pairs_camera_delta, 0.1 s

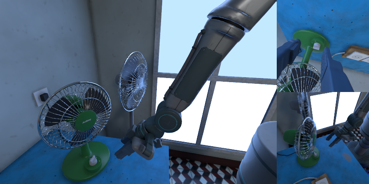R -68 230 489, -63 65 43, -20 39 -90, 50. Camera 549, 0 -91 -40

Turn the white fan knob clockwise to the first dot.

done
